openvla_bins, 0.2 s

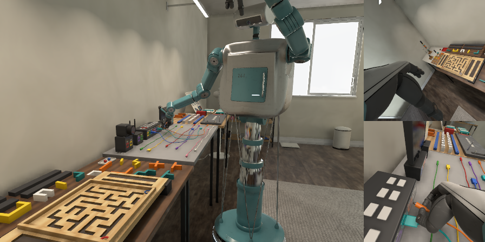R -153 68 1942, -53 84 11, 43 15 89, 1, tips 19 34 107, 19 55 109, 6 45 62. L 197 -411 870, 0 98 18, 58 -15 80, 96, tips 15 12 123, 21 -106 124, 4 -106 125. Base. Camera 436, 0 -98 -18

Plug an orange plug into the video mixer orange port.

125 126 129 131 132 128 0 128 128 128 128 128 128 128 128 128 128 128 128 128 128 128 255 128 128 128 128 128 128 128 128 128 128 128 128
